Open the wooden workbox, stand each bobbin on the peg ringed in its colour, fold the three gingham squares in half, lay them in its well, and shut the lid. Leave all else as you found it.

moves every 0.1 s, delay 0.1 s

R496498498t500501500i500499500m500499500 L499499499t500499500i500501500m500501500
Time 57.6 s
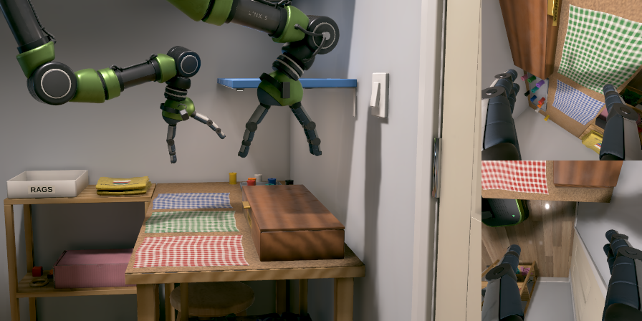C508 R517537546500600500598500521126t500425646i512574647m488574647e458450519 L466548663541588525412545486126t500575645i512426647m488426647e384504610

R500498498501501498500t500505500i500495500m500495500e500505498 L499498499500499499500t500491500i500509500m500509500
R506498499502503496500e496510496 L500497498500497497500t500488500i500512500m500512500
R514498499504505492500t500504500i500496500m500496500e492521492 L500495496499494494500t500489500i500511500m500511500
R520498498506508488500t500504500i500496500m500496500 L501493494498491492500t500489500i500511500m500511500
R522497496508510485500t500504500i500496500m500496500 L501491493497488490500t500489500i500511500m500511500
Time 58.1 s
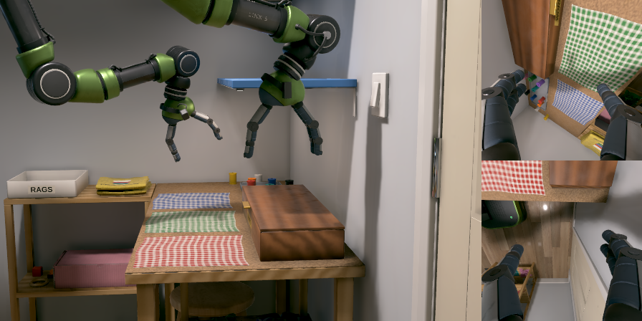C508 R519537547503600501598497518121t500430646i512568647m488568647e458453518 L466548663542587526413547483109t500564646i512438647m488438647e383505609

R519496495509511484500t500504500i500496500m500496500 L501490492496487489500t500489500i500511500m500511500
R513496493510511484500t500504500i500496500m500496500 L500489492496486489500t500489500i500511500m500511500
R506496493511512484500t500504500i500496500m500496500 L499489491496486489500t500498500i500500499m500500499
R496497492512512485500t500504499i500497499m500497499 L499489492495486489500t500493500i500506500m500506500
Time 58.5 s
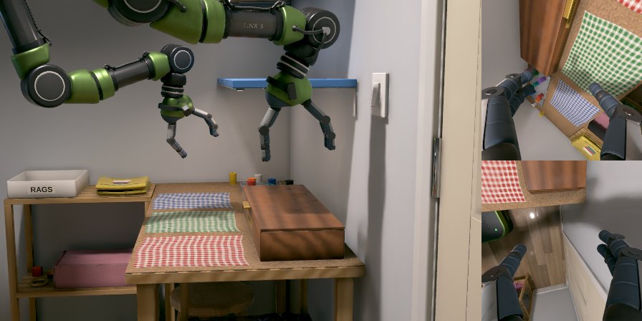C508 R526536546519598509598480507111t500435646i512563647m488563647e451468512 L467545661548583529422555471083t500551646i512451647m488451647e380506608

R485498491514511486500t500504499i500497499m500497499 L499488491495487489500t500497500i500504500m500504500
R471501491515510488500t500504500i500496500m500496500 L498488491494487489500t500496499i500505500m500505500
R457504491516509490500t500505500i500495500m500495500 L497488490494487490500t500495500i500504500m500504500
R446508492516508493500t500506500i500495500m500495500 L497488490493487490500t500484498i500512499m500512499
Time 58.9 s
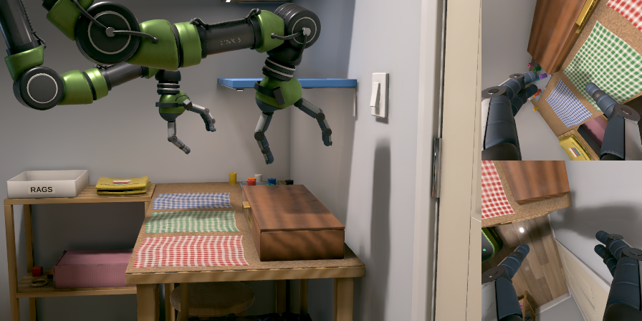C508 R524536544535592518594466491101t500441645i512559646m488559646e438485505 L467542658552579532434562457073t500546646i512455647m488455647e376507606

R439510493516505496500t500505500i500495500m500495500 L496487489493486490500t500495500i500504500m500504500
R437512496515504498500t500505500i500495500m500495500 L496487489492486490500t500504500i500498500m500498500
R436513499514503499500t500506500i500495500m500495500 L495487488492487491500
R440512502515504498500i500495500m500495500 L495487488491487491500
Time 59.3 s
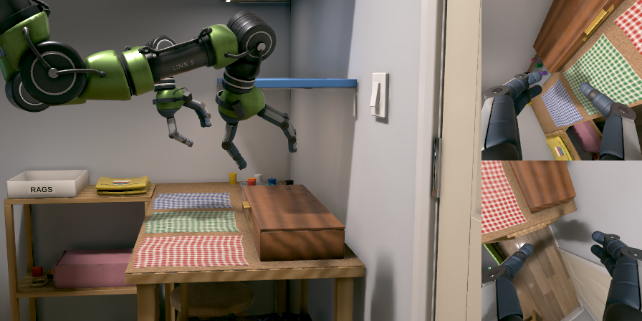C508 R507539542542585530590463479089t500447645i512553647m488553647e418500497 L466538655556575535448564444061t500539645i512461646m488461646e372508604

R444508505517506497500t500505500i500495500m500495500 L495486488491487492500
R453503506518508495500t500505500i500495500m500495500 L493487487490487492500
R461498507518509493500t500505500i500495500m500495500 L493486486490487492500
R469494506518510493500t500505500i500495500m500495500 L492486485490488492500
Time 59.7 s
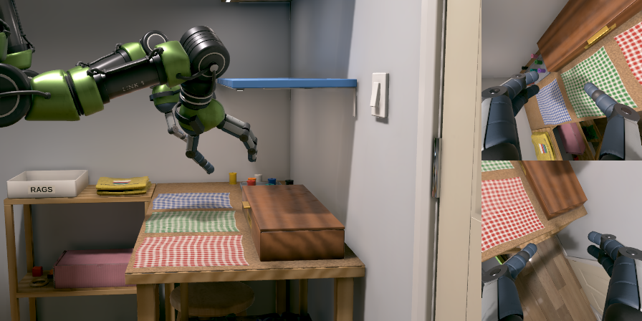C508 R488541544548577543587465465075t500454645i512546646m488546646e393509490 L465533651558574536464562430070t500544645i512457646m488457646e368509601

R474491505517511492500t500505500i500495500m500495500 L492486485489488493500
R479488503517512493500t500505500i500495500m500495500 L492486485489488493500
R482486502517513493500t500505500i500495500m500495500 L492485484488488493500
R484485499517514493500t500505500i500495500m500495500 L491486483488488494500
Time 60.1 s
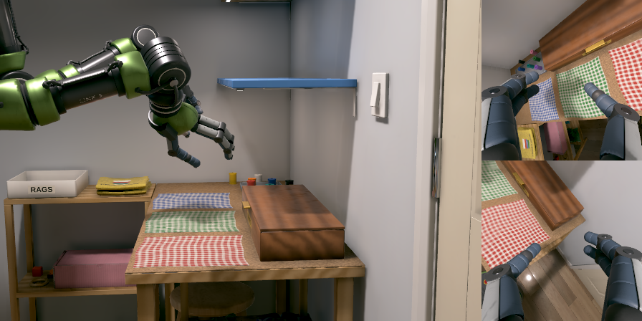C508 R481539545559564549579466449064t500460645i512541646m488541646e378510486 L463529647559573535479556420070t500544645i512457646m488457646e364510599

R486484497516515493500t500505500i500495500m500495500 L490485482487489494500
R487483494515515494500t500505500i500495500m500495500 L489485481487489494500
R488483492515515494500t500505500i500495500m500495500 L489484481486489494500
R489483489515516495500t500505500i500495500m500495500 L489484480486489495500
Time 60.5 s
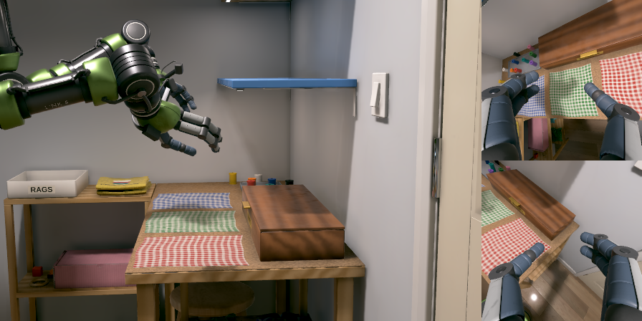C508 R477534545570552549568472432052t500465645i512535646m488535646e366510482 L460525641559574533493545411070t500544645i512457646m488457646e360510597

R489484486515516495500t500505500i500495500m500495500 L489484479486490496500
R489485484514517496500t500505500i500495500m500495500 L488484478486491496500
R489486481514517496500t500505500i500495500m500495500 L488484478485491496500
R489486479513518496500t500505500i500495500m500495500 L487484477485491496500
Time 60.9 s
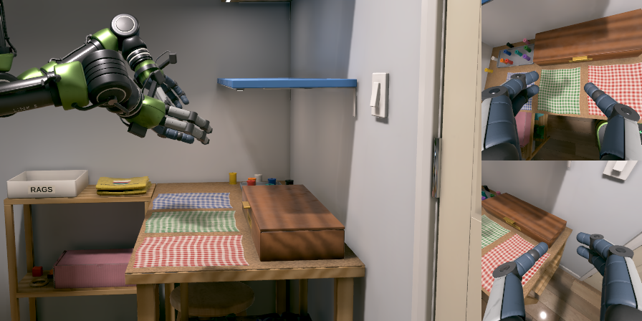C508 R475529541579542544556479420042t500471645i512530647m488530647e357508480 L457521636559575529504533406070t500544645i512457646m488457646e358510595

R489488476513518497500t500505500i500495500m500495500 L487482476484492497500
R489489474512519498500t500505500i500495500m500495500 L486482475484492497500
R488491472512519498500t500505500i500495500m500495500 L485482475484493498500
R488493473510517499500t500505500i500495500m500495500 L486483477485493498500
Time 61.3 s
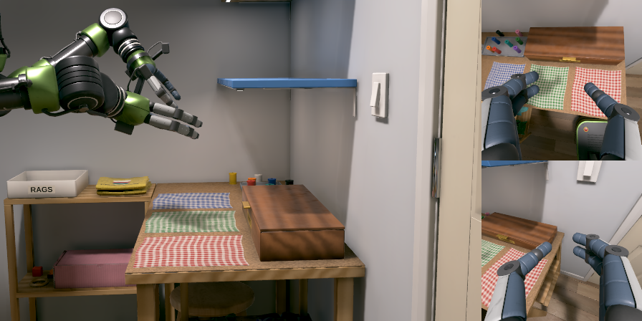C508 R471525533589534532537491407029t500477645i512524647m488524647e344504476 L453515628560577521515515402070t500544645i512457646m488457646e353510592

R489496476508515499500t500505500i500495500m500495500 L488486480487495498500
R492498482506511500500t500505500i500495500m500495500 L491489485491497499500
Rt500505500i500495500m500495500
R498499495t500505500i500495500m500495500
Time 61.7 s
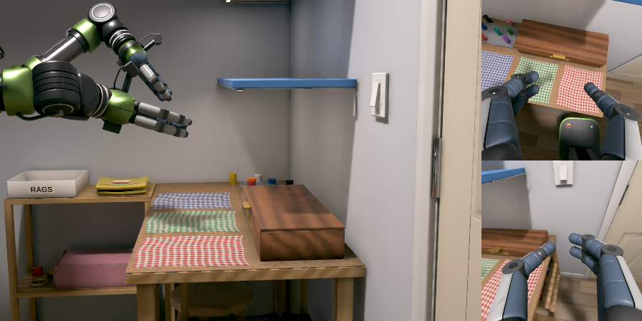C508 R469523526593531521523499403019t500483645i512519647m488519647e338501475 L450511622560579514520502402070t500544645i512457646m488457646e350510591

Rt500505500i500495500m500495500
Rt500505500i500495500m500495500
Rt500505500i500495500m500495500
Rt500505500i500495500m500495500
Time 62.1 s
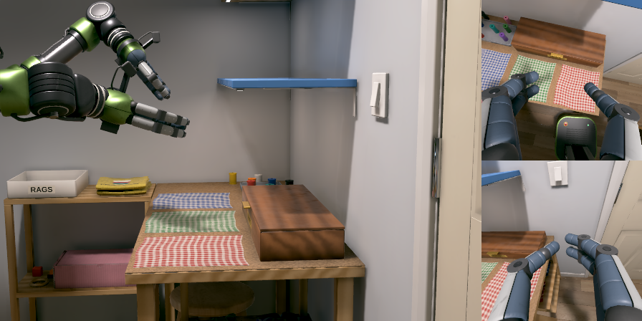C508 R469523525593531519520500402007t500489645i512513647m488513647e337501475 L449510621560579513520501402070t500544645i512457646m488457646e350510590

Rt500505500i500495500m500495500
Ri500495500m500495500
R499499500t500501500i500499500m500499500
Rt500508496i500494497m500494497
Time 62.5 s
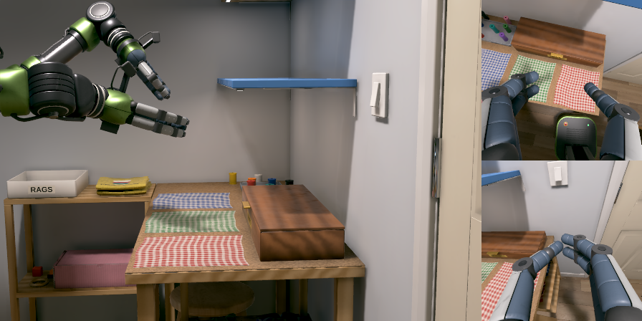C508 R468523525593531519520500402000t500495645i512507647m488507647e337501475 L449510621560579513520501402070t500544645i512457646m488457646e350510590

Rt500517491i500487494m500487494
Rt500523485i500481490m500481490
Rt500515491i500487494m500487494
Rt500508496i500493497m500493497
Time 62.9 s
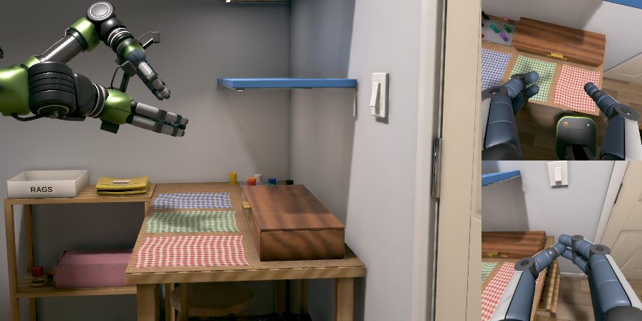C508 R468523525593531519520500402000t500500643i512503645m488503645e337500474 L449510621560579513520501402070t500544645i512457646m488457646e350510590

Rt500501500i500499500m500499500
R499500500t500498501i500502501m500502501
R499503500i500501500m500501500 L499503500
R499508500t500499500e500508500 L498508500e499508499
R499514500e500515500 L498515500e499515499
R499521500e500523500 L499521499e499523500
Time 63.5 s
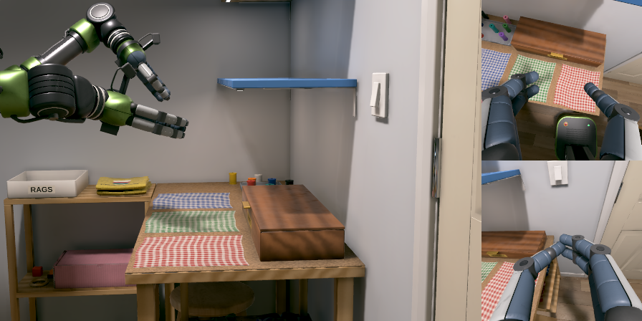C508 R468525525593531519520500402000t500497644i512505646m488505646e337502474 L449513621560579513520501402070t500544645i512457646m488457646e350512590

R499527500e500526500 L500527499e498526499
R499533500e500528500 L500532499e497527498
R499533499e500528500 L499532500e497528498
R499531499e500529500 L499530500e498528499
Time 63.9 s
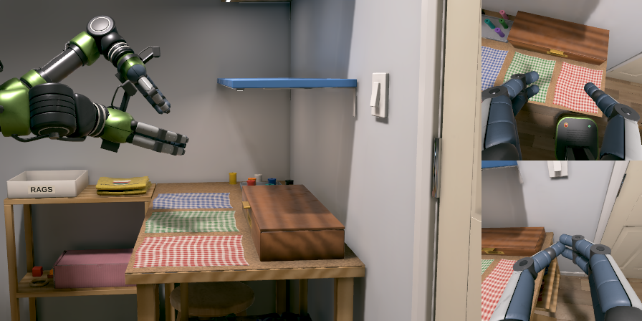C508 R468534525593531519520500402000t500497644i512505646m488505646e337510474 L449522621560579513520501402070t500544645i512457646m488457646e349520590

R499529499e500529500 L499529500e499529499
R499529500e500529500 L499529500e499529500
R499528500e500529500 L499528500e500529500
R499528500t500501500e500529500 L500528500e500529500
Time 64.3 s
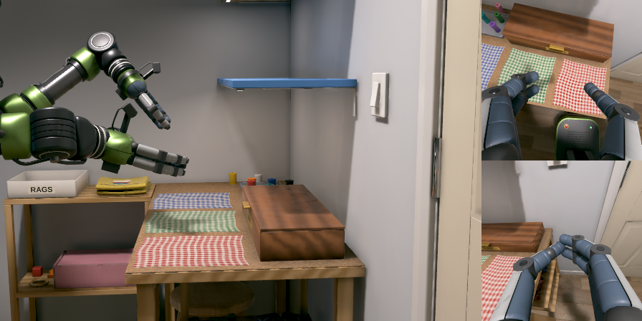C508 R468544525593531519520500402000t500497644i512505646m488505646e337519474 L449531621560579513520501402070t500544645i512457646m488457646e349529590

R500527500e500529500 L500527500e500529500
R500528500e500529500 L500528500e500529500
R500527500i500499500m500499500e500529500 L499527500e500529500
R499528500e500529500 L499528500e500529500
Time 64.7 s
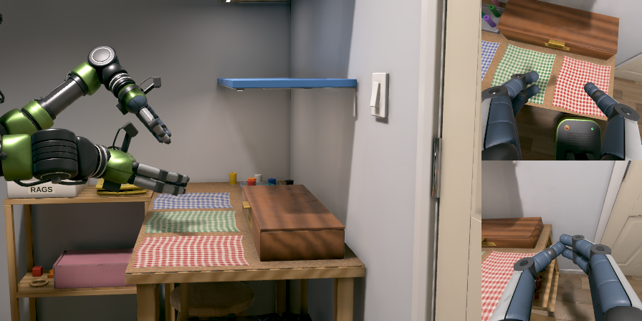C508 R468551525593531519520500402000t500497644i512506646m488506646e337526474 L449539621560579513520501402070t500544645i512457646m488457646e349535590

R499528500e500529500 L499528499e499529500
R499528499e500529500 L499528499e500529500
R499529499e500529500 L499529499e499529500
R499529499e500529500 L499529500e500529500
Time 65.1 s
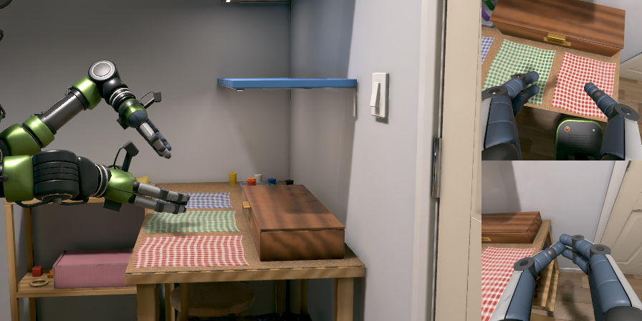C508 R468561525593531519520500402000t500497644i512505646m488505646e337537474 L449549621560579513520501402070t500544645i512457646m488457646e349546590

R499528500e500529500 L500528500e500529500
R499528500e500529500 L500527500e500529500
R500527500e500529500 L500526500e500529500
R500524500e500529500 L499524500e501529501
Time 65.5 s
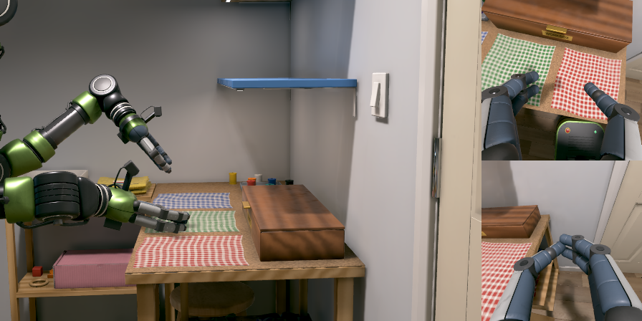C508 R468570525593531519520500402000t500497644i512505646m488505646e337546474 L449557621560579513520501402070t500544645i512457646m488457646e349555590

R500519500e500526500 L499519500e503527502
R499512500e499518500 L499512500e502519501
hold
hold
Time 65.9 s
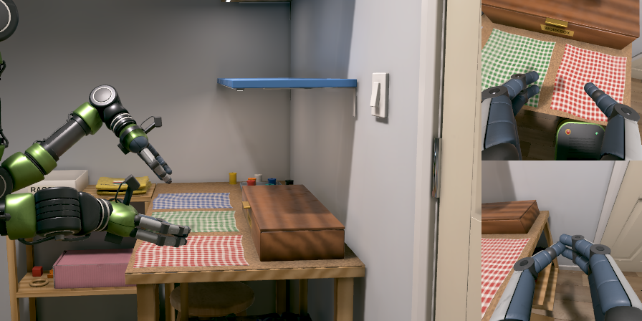C508 R468575525593531519520500402000t500497644i512505646m488505646e337552474 L449562621560579513520501402070t500544645i512457646m488457646e350561590

hold
hold
B501502500
B502508499
R500500500 B504516498
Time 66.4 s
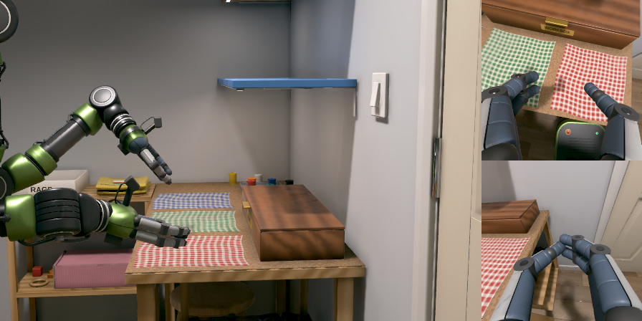C508 R468575526593531519520500402000t500497644i512505646m488505646e337552475 L449562621560579513520501402070t500544645i512457646m488457646e350562591

B506525497
L499501503499499500500 B508533496
L500501503 B510541495
B512548494
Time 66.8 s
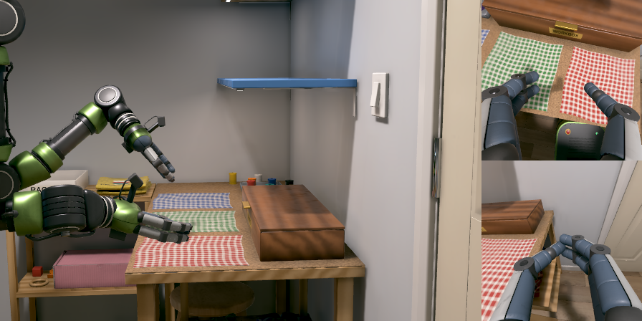C508 R468575536593531519519500402000t500497644i512505646m488505646e337552484 L450562631560579512519501402070t500544645i512457646m488457646e351562600

B514554493
B515559492
B516563491
B516567491
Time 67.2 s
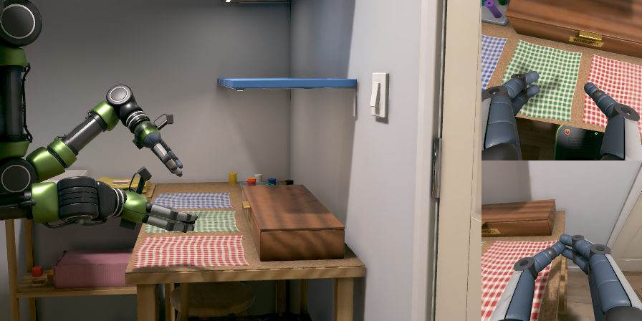C508 R470575557594531517517500402000t500497644i512505646m488505646e337552507 L453562653560579511518500402070t500544645i512457646m488457646e353562622

B517569491
B518571491
B518572491
B518572491
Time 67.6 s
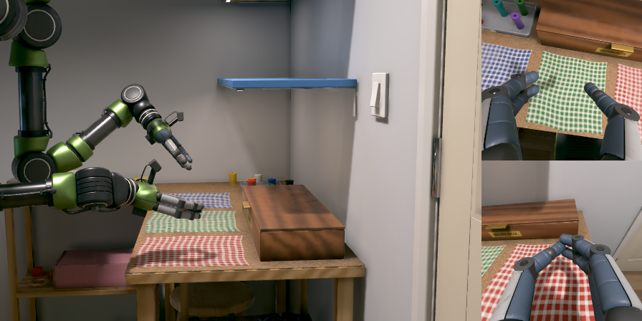C508 R472575587594531514514500401000t500497644i512505646m488505646e337552544 L458562683561579509515500401070t500544645i512457646m488457646e357562659

B518570491
B517568491
B516565492
B515560492
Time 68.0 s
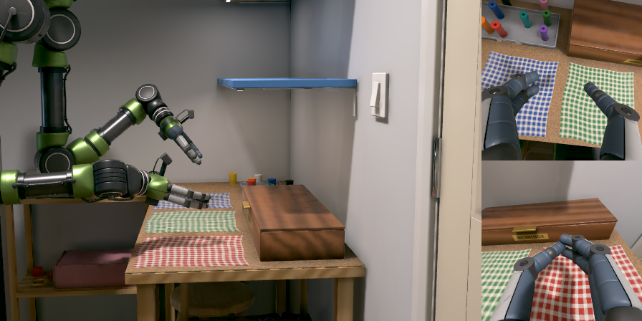C508 R474575610594531512512500401000t500497644i512505646m488505646e339552567 L463562707561579508513500401070t500544645i512457646m488457646e361562681

B514555493
B512549494
B510543495
B509535495
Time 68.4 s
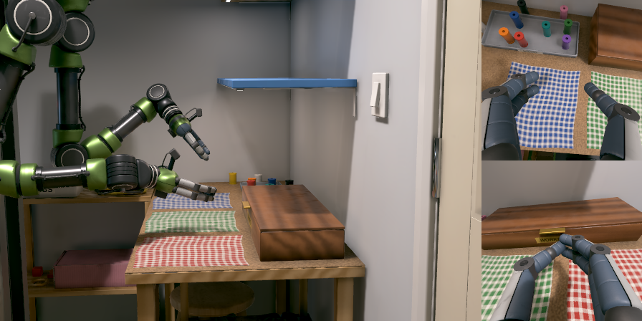C508 R477575633595531510510500401000t500497644i512505646m488505646e341552595 L467563730561579506511500401070t500544645i512457646m488457646e365562709

B507527496
B505519497
B502511499
hold
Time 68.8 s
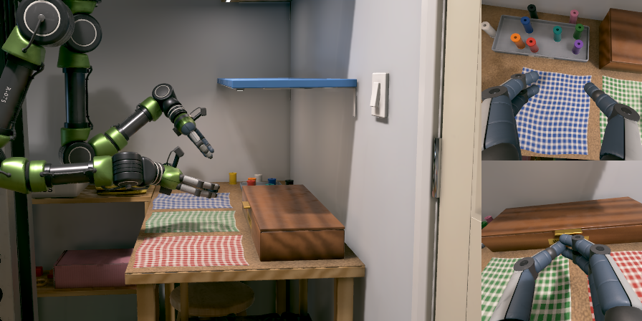C508 R478575641595531509509500400000t500497644i512505646m488505646e341552605 L470563738561579506510500400070t500544645i512457646m488457646e367562718

hold
hold
hold
Rt500501500
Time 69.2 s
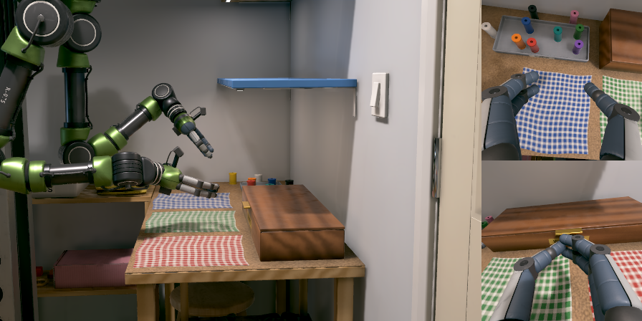C508 R477575640595531509509500400000t500497644i512505646m488505646e341552604 L469562737561579506510500400070t500544645i512457646m488457646e367562718

hold
hold
hold
hold
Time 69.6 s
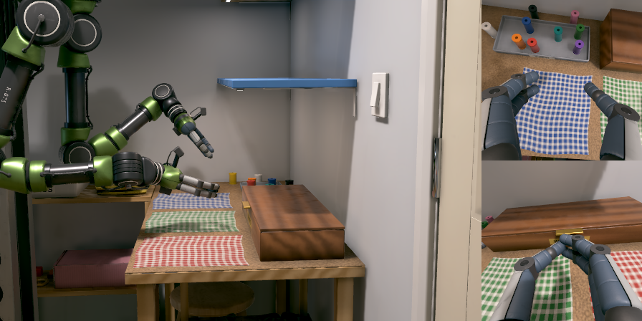C508 R477575640595531509509500400000t500497644i512505646m488505646e341552604 L469562738561579506510500400070t500544645i512457646m488457646e367562718

R501505499500500499500m500498499
R503511499i500498499
R506520499500500498500
R509526499500500497500
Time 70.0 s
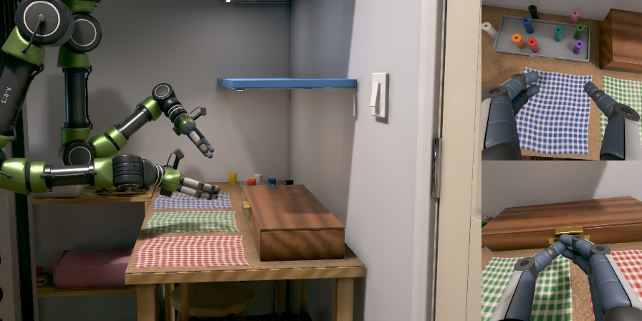C508 R478577640595530509509500400000t500497644i512505646m488505646e342552605 L469562737561579506510500400070t500544645i512457646m488457646e367562718

R512528499500501496500
R515527499501501496500
R517524500501501496500
R519521500500500496500
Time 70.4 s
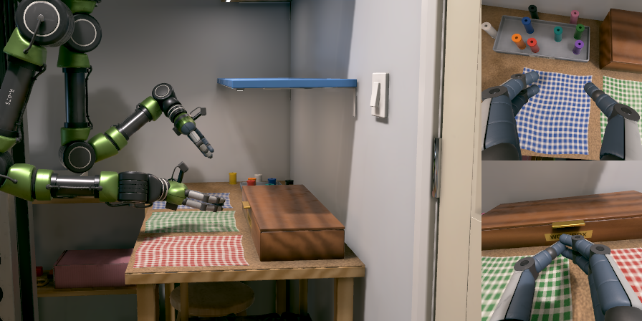C508 R482585640596527509509500400000t500497644i512505646m488505646e345554606 L469562737561579506510500400070t500544645i512457646m488457646e367562718

R520517500500500496500
R521514501500500496500
R524511501501500496500
R526508502
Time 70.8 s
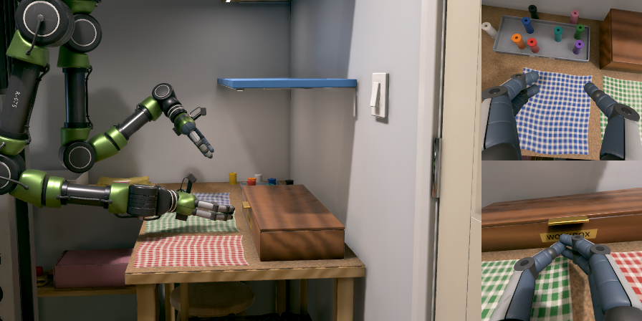C508 R489591640597522508509500400000t500497644i512505646m488505646e354557607 L469562737561579506510500400070t500544645i512457646m488457646e367562718

R525505502500500497500
R520503502
R513501501
hold
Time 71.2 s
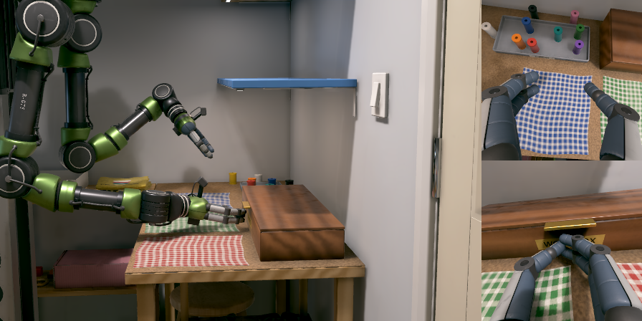C508 R496592641598519508509500400000t500497644i512505646m488505646e361559608 L469562737561579506510500400070t500544645i512457646m488457646e367562718

hold
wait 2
R498498500
R498496500
R497493500
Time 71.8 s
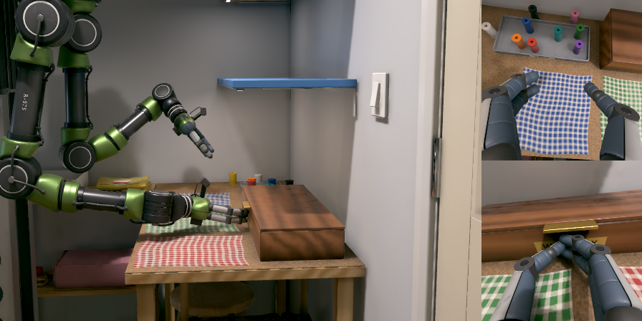C508 R497592641598519508509500400000t500497644i512505646m488505646e361560608 L469562737561579506510500400070t500544645i512457646m488457646e367562718

R498492500
R498492500501500499500
R499493500
R499493499
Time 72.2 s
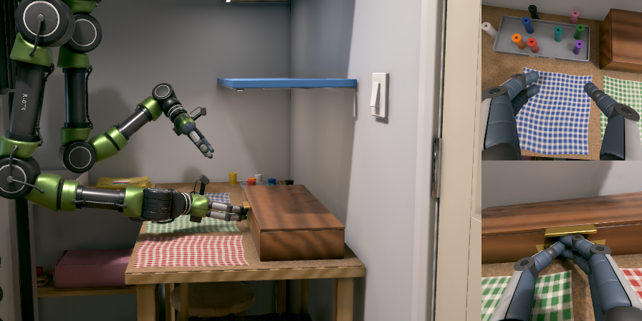C508 R497590641598519509509500400000t500497644i512505646m488505646e360559608 L469562737561579506510500400070t500544645i512457646m488457646e367562718

R499493499
R499493499
R499493500
R499493500
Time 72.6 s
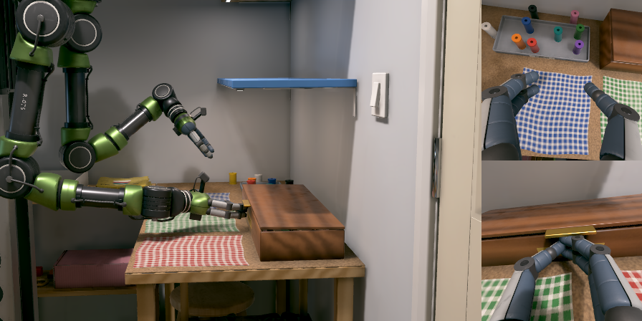C508 R497588641598519509509501400000t500497644i512505646m488505646e360559608 L469562737561579506510500400070t500544645i512457646m488457646e367562718

R499492500500501499500i500499500m500499500
R499490500
R499488500
R499486500500500499500
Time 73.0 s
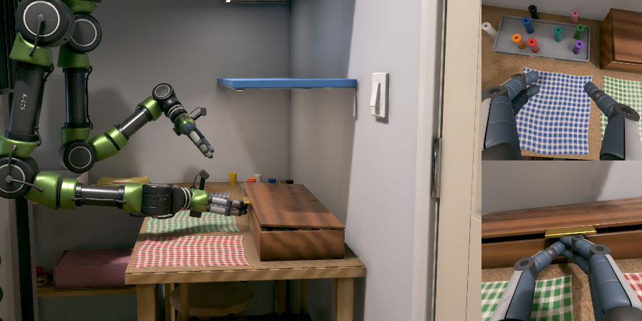C508 R497586641598518508508501400000t500497644i512505646m488505646e359559608 L469562737561579506510500400070t500544645i512457646m488457646e367562718

R500485500
R501482500500500498500
R502479500
R504476500500500497500
